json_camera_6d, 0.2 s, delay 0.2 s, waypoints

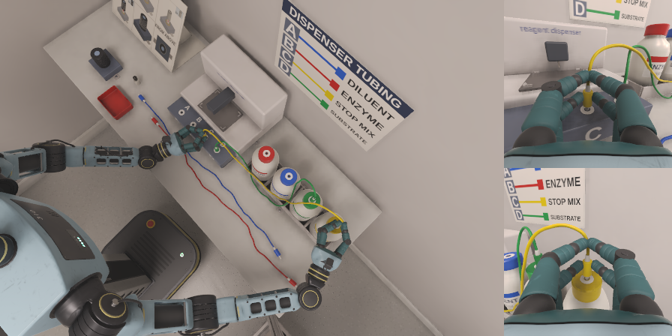R 260 170 931, 45 -88 14, 89 43 -15, 0, tips 19 -7 131, 19 6 132, -19 11 130, -19 -14 130. L -187 -126 1169, 92 -39 0, 38 89 -25, 0, tips 18 6 131, 19 -4 131, -19 -13 130, -19 12 130. Base. Camera 1197, 1 -26 -97
{"right": {"position": [0.260, 0.170, 0.931], "rotation": [-0.069, -0.191, -0.979, 0.891, 0.431, -0.146], "gripper": 0.000, "thumb": [0.019, -0.007, 0.131], "index": [0.019, 0.006, 0.132], "middle": [-0.019, 0.011, 0.130], "ring": [-0.019, -0.014, 0.130]}, "left": {"position": [-0.187, -0.126, 1.169], "rotation": [-0.097, -0.226, -0.969, 0.383, 0.890, -0.246], "gripper": 0.000, "thumb": [0.018, 0.006, 0.131], "index": [0.019, -0.004, 0.131], "middle": [-0.019, -0.013, 0.130], "ring": [-0.019, 0.012, 0.130]}, "base": [0.000, 0.000, 0.000]}

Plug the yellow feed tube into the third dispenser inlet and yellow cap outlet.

{"right": {"position": [0.260, 0.171, 0.934], "rotation": [-0.067, -0.193, -0.979, 0.891, 0.431, -0.146], "gripper": 0.000, "thumb": [0.019, 0.020, 0.113], "index": [0.019, -0.033, 0.102], "middle": [-0.019, -0.023, 0.107], "ring": [-0.019, 0.020, 0.108]}, "left": {"position": [-0.187, -0.126, 1.172], "rotation": [-0.094, -0.228, -0.969, 0.383, 0.890, -0.246], "gripper": 0.000, "thumb": [0.018, -0.020, 0.114], "index": [0.019, 0.032, 0.102], "middle": [-0.019, 0.022, 0.107], "ring": [-0.019, -0.022, 0.107]}, "base": [0.000, 0.000, 0.000]}
